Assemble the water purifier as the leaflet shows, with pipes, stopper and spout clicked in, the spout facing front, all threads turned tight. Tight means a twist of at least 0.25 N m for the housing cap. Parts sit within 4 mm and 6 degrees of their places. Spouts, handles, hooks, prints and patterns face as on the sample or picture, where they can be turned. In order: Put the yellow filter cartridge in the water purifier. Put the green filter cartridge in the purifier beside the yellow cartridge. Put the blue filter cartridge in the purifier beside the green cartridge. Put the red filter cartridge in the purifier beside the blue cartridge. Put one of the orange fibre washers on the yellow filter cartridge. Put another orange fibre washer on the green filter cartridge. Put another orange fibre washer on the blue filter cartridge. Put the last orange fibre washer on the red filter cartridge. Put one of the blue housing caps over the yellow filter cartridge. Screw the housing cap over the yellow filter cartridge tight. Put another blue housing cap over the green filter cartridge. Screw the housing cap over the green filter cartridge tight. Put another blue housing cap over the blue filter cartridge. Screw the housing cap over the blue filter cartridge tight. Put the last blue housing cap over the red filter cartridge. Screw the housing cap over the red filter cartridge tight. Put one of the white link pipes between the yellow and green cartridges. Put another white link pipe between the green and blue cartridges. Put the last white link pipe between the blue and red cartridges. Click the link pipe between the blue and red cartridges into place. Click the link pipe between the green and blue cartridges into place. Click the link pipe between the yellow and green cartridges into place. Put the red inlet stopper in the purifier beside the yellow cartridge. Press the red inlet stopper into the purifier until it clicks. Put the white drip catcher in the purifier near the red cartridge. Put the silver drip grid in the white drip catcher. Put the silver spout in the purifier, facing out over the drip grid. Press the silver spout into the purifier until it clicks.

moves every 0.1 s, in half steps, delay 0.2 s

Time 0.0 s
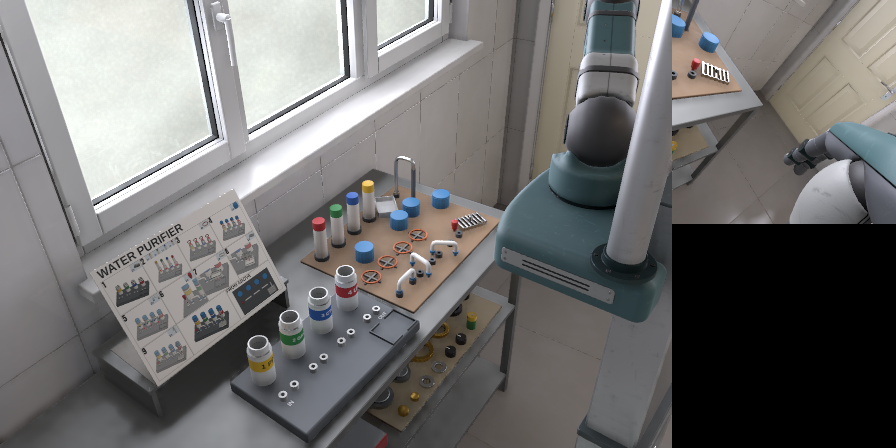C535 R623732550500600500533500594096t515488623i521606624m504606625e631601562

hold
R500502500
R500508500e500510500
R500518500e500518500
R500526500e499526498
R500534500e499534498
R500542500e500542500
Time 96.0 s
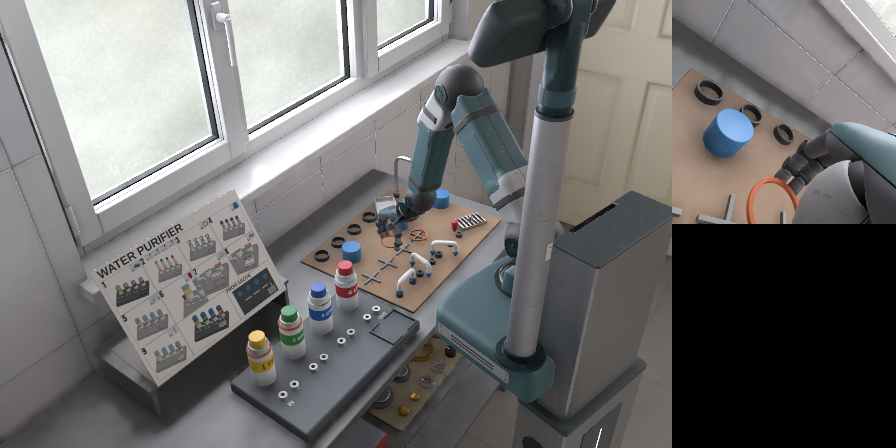C535 R525768611498600505450495587051t515512624i521578625m504578625e559634558

R445452422504480505500
R445452422504478505500
R443454423504478505500
R443454423503478505500
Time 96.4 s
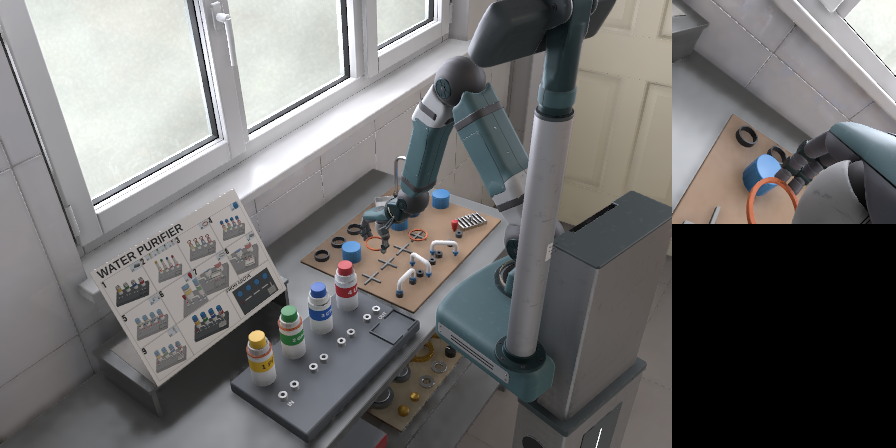C535 R513757595494599508438490578051t515512624i521578625m504578625e557626545

R444460420503478505500
R443466419503476505500
R440478418503474505500
R439488416503474505500
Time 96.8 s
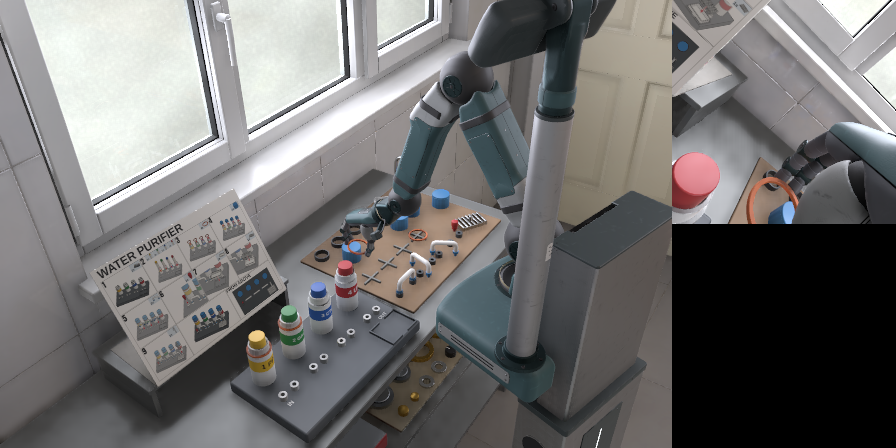C535 R502747578489599510426485566051t515512624i521578625m504578625e558619533

R439498414503474507500
R439504414503474507500
R445506422501478506500
R454508431501482506500
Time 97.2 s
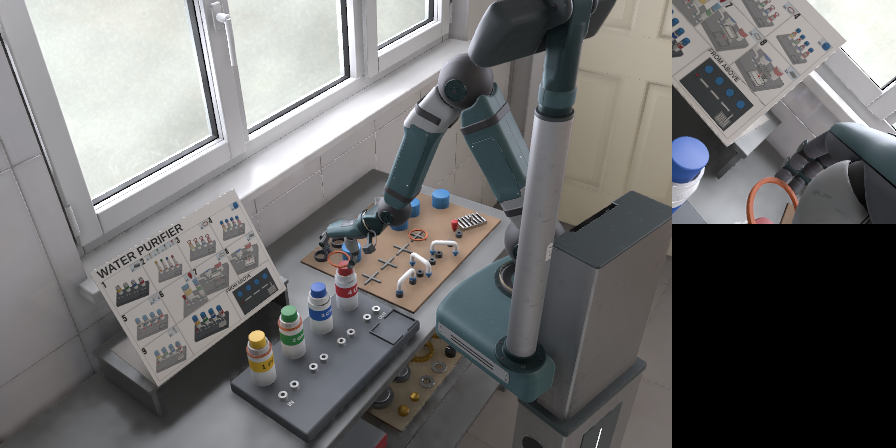C535 R489744561483598511416480550051t515512624i521578625m504578625e555618525

R467506449500486504500
R478504468501492502500
R488502484501496502500
hold
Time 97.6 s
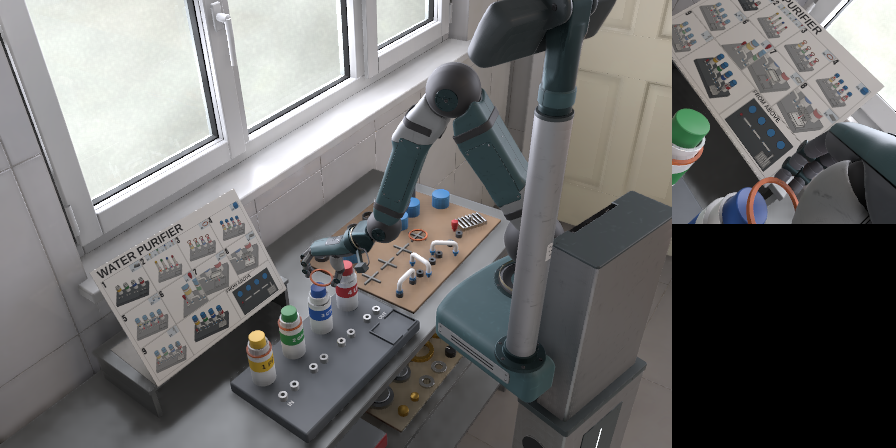C535 R480745547478597510410476537051t515512624i521578625m504578625e550620521

hold
hold
R500510500503496496500
R502522499505492493500
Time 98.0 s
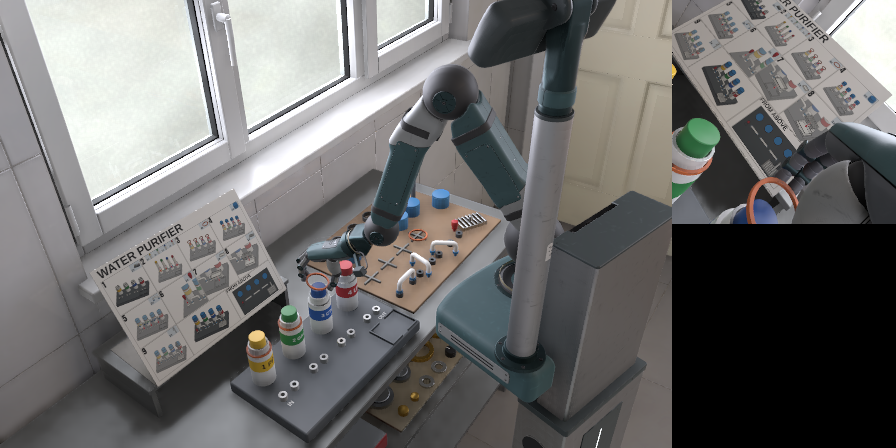C535 R478745545477597510410475535051t515512624i521578625m504578625e549620521

R502530499504494494500
R502530499
R502524499
R500516500
